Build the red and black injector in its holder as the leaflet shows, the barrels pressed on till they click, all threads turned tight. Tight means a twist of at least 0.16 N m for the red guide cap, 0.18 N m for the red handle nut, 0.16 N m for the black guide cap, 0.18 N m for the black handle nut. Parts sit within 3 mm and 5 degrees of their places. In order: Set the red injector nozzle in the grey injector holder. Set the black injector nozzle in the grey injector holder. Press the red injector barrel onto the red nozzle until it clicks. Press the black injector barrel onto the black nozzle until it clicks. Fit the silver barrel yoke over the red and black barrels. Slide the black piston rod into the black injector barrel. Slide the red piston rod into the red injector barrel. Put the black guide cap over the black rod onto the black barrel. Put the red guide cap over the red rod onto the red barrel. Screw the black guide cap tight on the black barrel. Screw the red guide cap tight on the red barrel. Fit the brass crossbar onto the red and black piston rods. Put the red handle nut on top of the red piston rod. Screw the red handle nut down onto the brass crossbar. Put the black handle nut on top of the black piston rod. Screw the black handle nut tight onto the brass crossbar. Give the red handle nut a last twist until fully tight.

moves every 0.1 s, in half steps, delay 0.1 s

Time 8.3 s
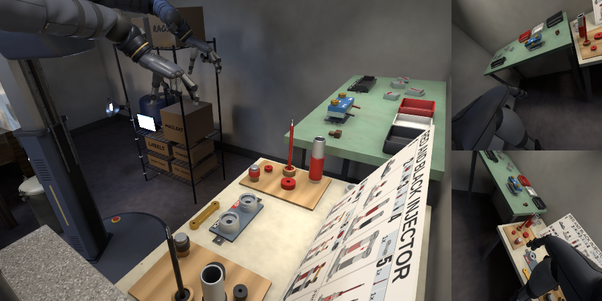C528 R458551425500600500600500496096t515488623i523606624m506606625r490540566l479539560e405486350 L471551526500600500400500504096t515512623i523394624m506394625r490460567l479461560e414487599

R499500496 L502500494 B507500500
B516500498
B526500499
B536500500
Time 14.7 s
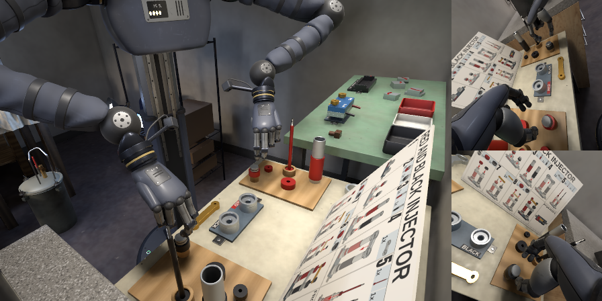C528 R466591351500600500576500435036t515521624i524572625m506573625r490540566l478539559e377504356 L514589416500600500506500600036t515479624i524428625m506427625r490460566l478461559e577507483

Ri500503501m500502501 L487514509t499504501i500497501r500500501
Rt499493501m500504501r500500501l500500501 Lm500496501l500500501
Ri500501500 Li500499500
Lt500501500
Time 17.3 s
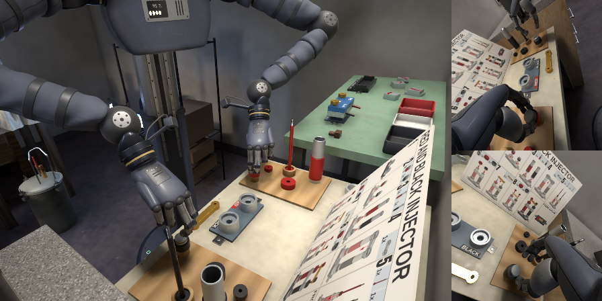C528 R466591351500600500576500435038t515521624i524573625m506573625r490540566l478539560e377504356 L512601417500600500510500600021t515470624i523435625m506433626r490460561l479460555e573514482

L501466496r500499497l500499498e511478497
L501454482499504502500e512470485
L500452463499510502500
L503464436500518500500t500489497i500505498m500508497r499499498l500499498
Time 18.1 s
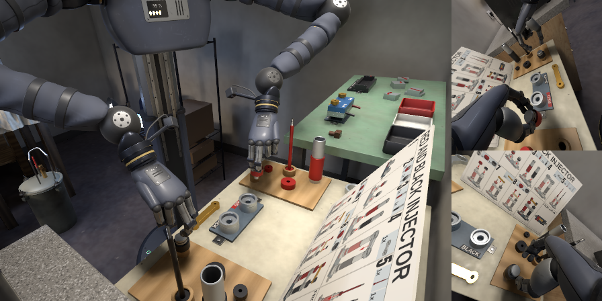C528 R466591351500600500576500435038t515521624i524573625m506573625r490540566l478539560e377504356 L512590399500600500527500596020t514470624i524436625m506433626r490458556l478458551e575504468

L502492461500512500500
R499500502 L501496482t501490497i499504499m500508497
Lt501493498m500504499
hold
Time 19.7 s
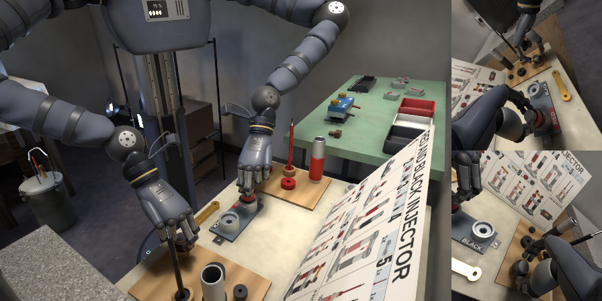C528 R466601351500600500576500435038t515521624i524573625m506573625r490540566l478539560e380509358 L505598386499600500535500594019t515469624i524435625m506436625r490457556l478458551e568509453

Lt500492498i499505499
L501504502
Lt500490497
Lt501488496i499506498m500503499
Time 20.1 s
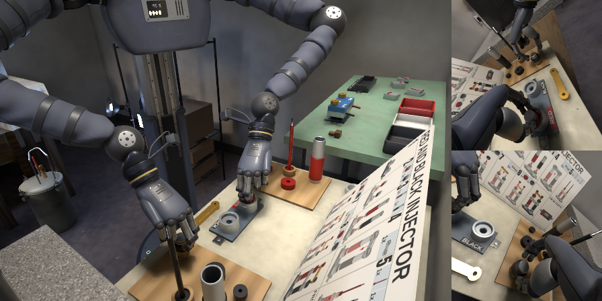C528 R466601351500600500576500435038t515521624i524573625m506573625r490540566l478539560e380509358 L505601386499600500535501594019t515470624i524435625m506436624r490457556l478458551e567511453

Rt500504500i500496500m500496500 Lt501491497i499505498
R502500501t500512500i500488500m500488500 Lt500497500i500502500m500501500
R502502501t500502500i500499500m500499500 L502502501t500501500i500499500m500499500
R502502501t501506499i500498499m500497499r500500499l500500499 L502500501t500502500i500498500m500498500
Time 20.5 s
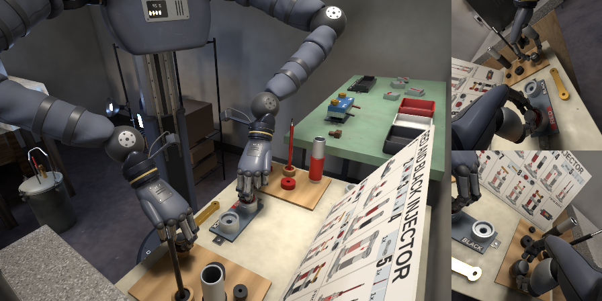C528 R466601351500600500576500435033t515523624i524571625m506571625r490540566l478539560e380509358 L505601386499600500535501594019t515470624i523435625m506436624r490457556l478458551e567511453

Rt500499500i500498500m500499500r499500500l501500500 Lt500503500i500496500m500496500
Rt500505499i500495499m500495499r500500499l501500499 L502498501t500504500i500495500m500495501
Rt501509498i499493499m500494498r500500497l500501498 L502492501t500512500i500489500m500485501r500502504l500502504
Rt501514496i499493498m500493497l501500497 L502474501t500511500m500487501l500501503
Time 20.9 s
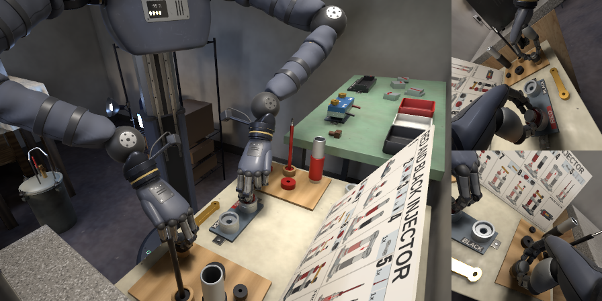C528 R466601351500600500576500435023t515528624i524565625m506566625r490540566l479539559e380509358 L505601386499600500535500594026t515473624i524431625m506433624r490457556l478458551e567511453

Ri499495499r500500497l501500497 L505456503500498500500m500493501r500502507l501502505e516468502
Rm500492498r500500497l501501498 L529448516500486500500l500500503e526466526
R500496500t501512497i499495499r500500497l500500498 L558448530500474500500r500500504l500500503e534470557
R499478502m499492497r500500497l500500498 L578454542500466500500r500500502l500500502e537472578
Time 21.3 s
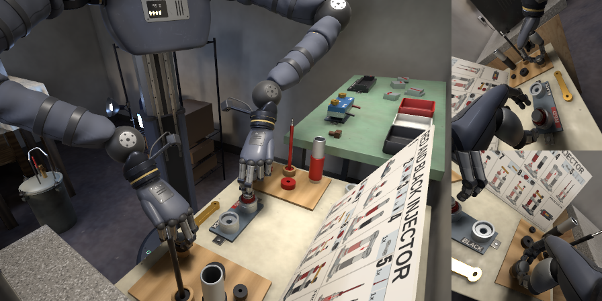C528 R466601351500600500576500435021t515529623i524564625m507566625r490540562l479540556e380509358 L508593388500600500531500595047t515484624i524422625m506421625r490460563l478460556e571506456

R505460505500496500500r500500497l500500498 L587462546500462500500r500500502
R524450519500480500500 L589466547500462500500r500500502l501500501
R545452533500462500500r500501498l500501498 L589468547500460500500l501500501
R563464542500448500500 L591468547501460498500e515468581
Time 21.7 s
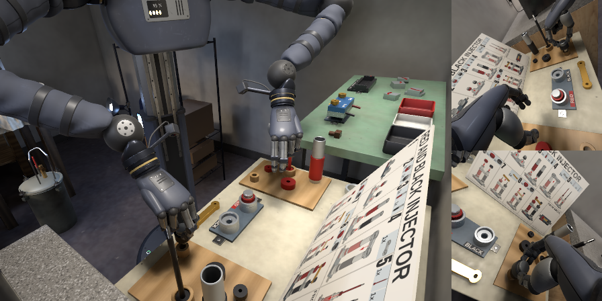C528 R469594353500600500580500440020t515530624i523564625m506566625r490540559l479540553e380505356 L527584397499600499503501600048t515484624i524422625m506421626r490460565l478460558e578500474

R568480547500442500500 L591468547501460498500l500501501e511464575
R558488538500452500500r499501499l500501499 L587468544500462500500
R538492527502468501500 L580468542502466501500
R517496515502484501500 L561474533502472501500
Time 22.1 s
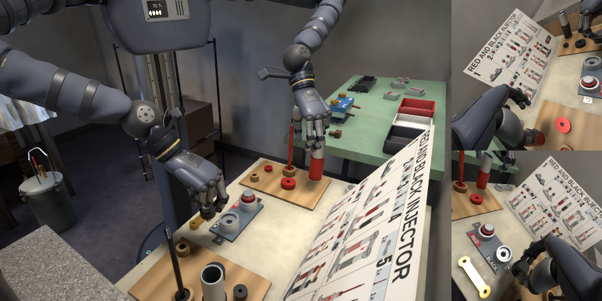C528 R482589362500600500597500475020t515530624i523564625m506566625r490541557l478541552e392498351 L547577407500600499473501596048t515484624i524422625m506422626r490460566l479461559e581493492

R503498503r500501499 L541484524500480500500
L520492510
L506498502501498498500
hold
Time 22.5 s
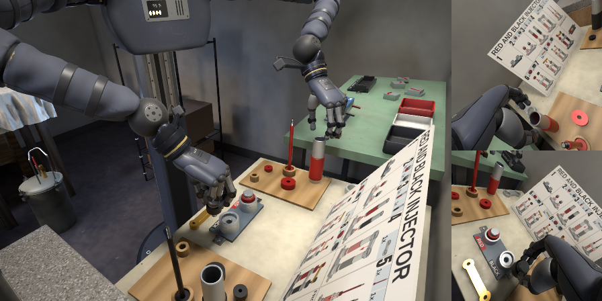C528 R484588364499600500598501482020t515530624i523564625m506566625r490542556l478542551e396496350 L557573413500600499459500591048t515484624i524422625m506422626r490460566l478461559e580489501

hold
R510504509 L496516499
R523508516e522512502 L494534498
R530510520e531514502 L496546499
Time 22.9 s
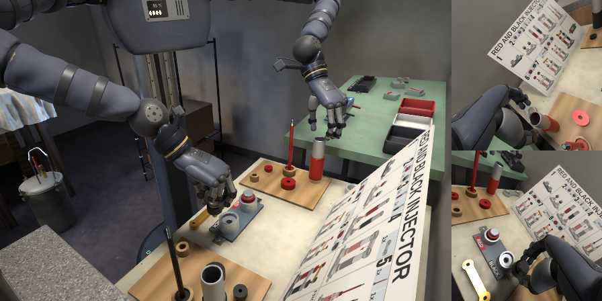C528 R485589364500600500598500482020t515530624i523564625m506566625r490542556l478542551e396496350 L557574412500600500459501591048t515484624i524422625m506422626r490460566l478461559e580490500

R532510519e530518504 L500550500
R523514514e521520506 L502546501
R512516509e513518506 L500540500
R503520505e507518506 L498530501
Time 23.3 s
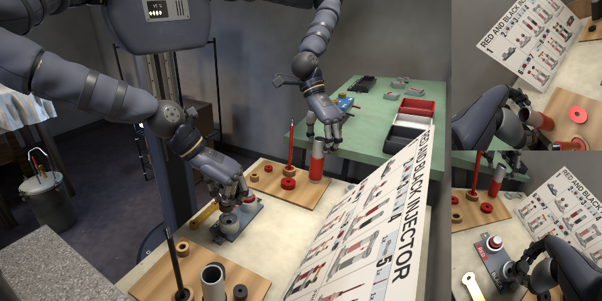C528 R491591368499600501598501482020t515530624i523564625m506566625r490542556l478542551e402500351 L556584412500600500459500591048t515484624i524422625m506422626r490460566l478461559e580495496

R499526502e505518505 L498522501
R500528500e504520507 L500514500
R500528500e502520507 L500504500
R500526500e502518507
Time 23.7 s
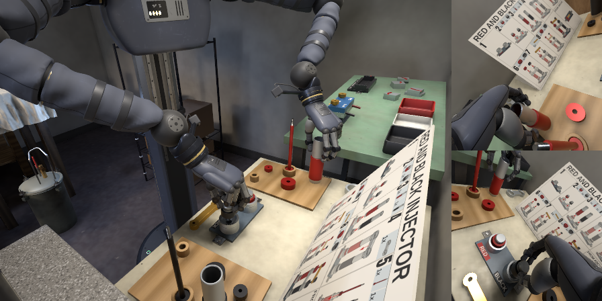C528 R492597369499600500598501482020t515530624i523564625m506566625r490542556l478542551e404504353 L556590412500600500459500591048t515484624i524422625m506422626r490460566l478461559e579497494

R498524501e502516507
R498512501e501510504
Re499504502
hold
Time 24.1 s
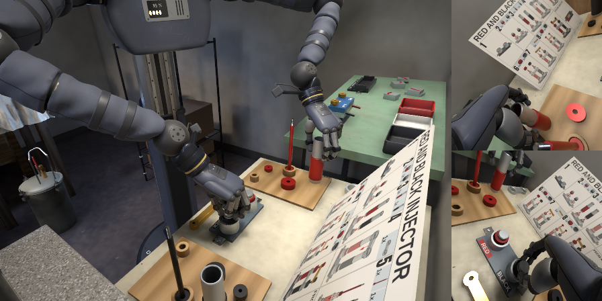C528 R492601369500600500598500482020t515530624i523564625m505566625r490542556l478542551e404507354 L556590412500600500459500591048t515484624i524422625m506422626r490460566l478461559e579497494

R500502500
hold
R499502502500500500500t501508498i499495499m500494498 Lt500496500i500504500m500505500
R500500500t500503499i500498499m500498499 L501502498t500488500i500512500m500512500
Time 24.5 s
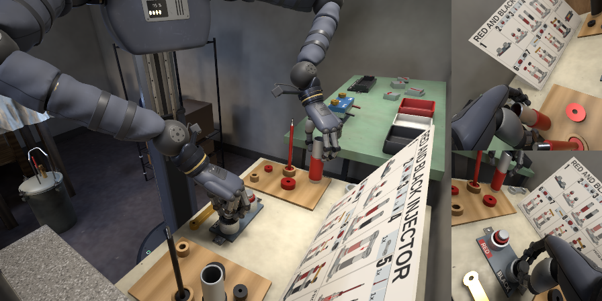C528 R492601369500600500598500482020t515530624i523564625m505566625r490542556l478542551e404507354 L556590413500600500459500591047t515484624i524422625m506422626r490460566l478461559e579497494

Rt500499500i500501500m500501500 Lm500512500
R500498500t500498500i500503500m500503500 Lt500498500i500501500m500501499
R500496500t500497500i500504500m500504500 Lt501493498i500502499m500503498r500500498l500500499
R500496500t500496500i500504500m500505500 Lt501485496i499505498m500506497r500500497l501500497
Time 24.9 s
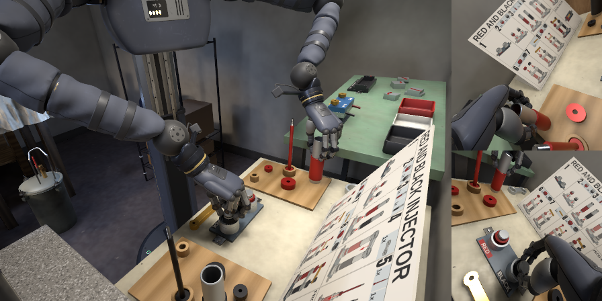C528 R492601369500600500598500482023t514528624i524565625m505567625r490542556l478542551e404508354 L556590412500600500459500591029t515476624i524432625m506432626r490460566l478461559e579498494

R500494500t500489500i500511500m500510500r500500503l500500503 Lt502479494i499510498m500511497r500500497
R500478500m501509500r500499504l500499503 Lr500500497l501499497
R500460494500502500500i500507500r500500505l501498506 Lt502482495i499509498r500500497
R497448472500510500500t501497501r500499504l500499503e490458485 Lm500511496r500500497l501499498
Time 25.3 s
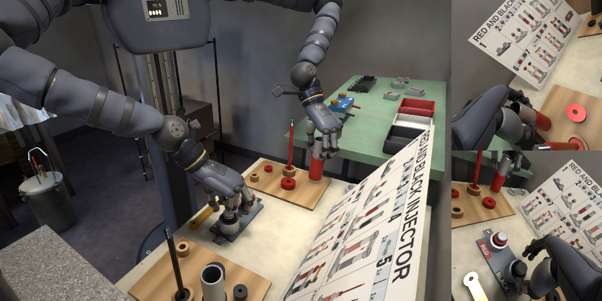C528 R492599369500600500598500482043t514519624i524576625m506577625r490542559l478541553e404506353 L556590412500600500459501591026t515473623i524432625m506431625r490460563l479461556e579497494

R495446449500520500500r500500503l500500503 L500498500r500500497l500500498
R495450428500528500500r500500502l500500502 L500482500l500500498
R492458415500534500500r500500502 L498462499r500499497l500500498
R491462411500536500500r500500502 L486448492500506500500e507472506
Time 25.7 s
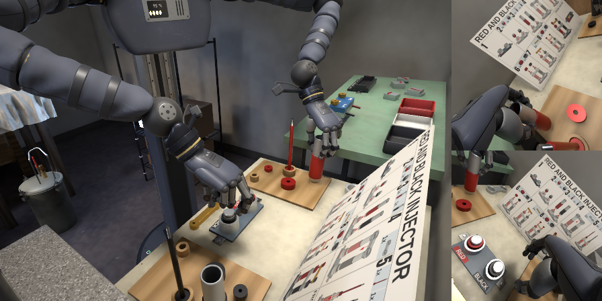C528 R491586356500600500594500466048t515516625i524578625m506579625r490542563l478540558e400498351 L556587412500600500459500591025t515473624i524433625m506432625r490460559l479460553e579497495

R491462409500536500500l501500501 L469444483502516501500
R493460409500534500500r500499501e495472495 L446456471502528501500r499499499l500499499
R491462409498536499500r500499501l500499501e502472494 L426472461499538502500
R491462409498536499500l500499501e505478495 L415480454499544502500
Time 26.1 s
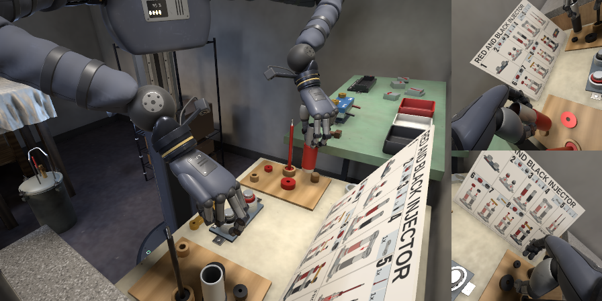C528 R489579338500600501583500444048t515516625i524578625m506579625r490541565l479540559e397492349 L550578409500600500470500595025t515473624i524433625m506432625r490459557l479460552e581492493

R493462411500534500500 L415480454500544500500r500499499l500499499
R492464413500534500500 L414480456500544500500
R492474423499530502500 L416480457500544500500e496492424
R495498449498520501500 L420482458500542500500e494484422
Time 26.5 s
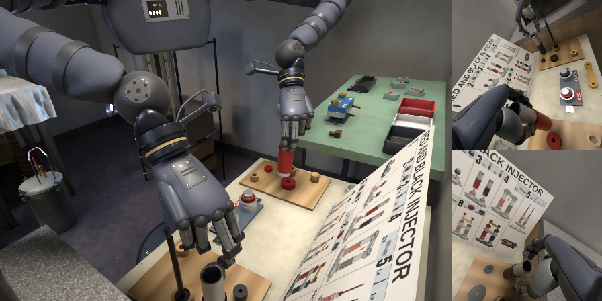C528 R487570316500600501563500422048t515516625i524578625m506579625r490540566l478539560e399488349 L528573398500600500507500600025t515473624i524433625m506432625r490457556l478458551e580493479

R499520475498510499500 L427484462499538502500e487488426
R500520492 L444486470499528502500e488488443
L463490482500518500500e492488461
L481494493500510500500
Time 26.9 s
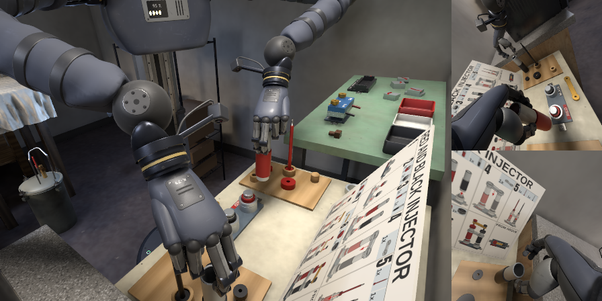C528 R487573311500600500557500418048t515516625i524578625m506579625r490540566l478539560e401490349 L514570390500600501532500595025t515473624i524433625m506432625r490457556l478458551e578490464

hold
hold
hold
R498516499 L480504490496500501500
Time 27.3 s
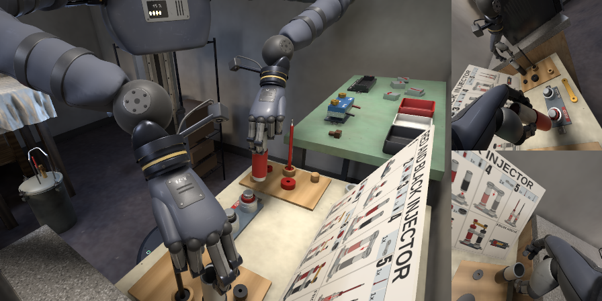C528 R487572311500600500557500418048t515516625i524578625m506579625r490540566l478539560e401490349 L513570390500600501535500594025t515473624i524433625m506432625r490457556l478458551e577489461

R498534499 L461510483492500500500
R498546501 L460516485492500498500
R498550501500502500500 L472520488
R500546500e519524505 L485524494m499512495
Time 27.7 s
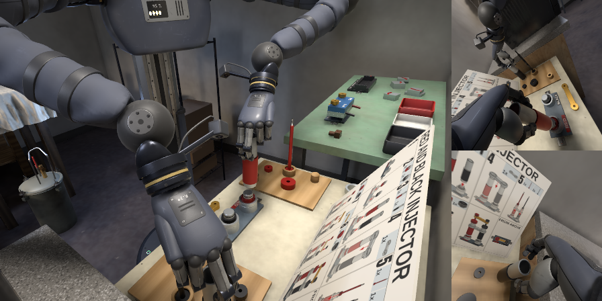C528 R486580311500600500557500418048t515516625i524578625m506579625r490540566l478539560e402494350 L506573387500600496535503594025t515473624i524433625m506432625r490457556l478458551e575495458

R502538501500500500500 L496524499498500499500
R501530502 L499522502
R499524502 L499520502
R498512499 L500512500
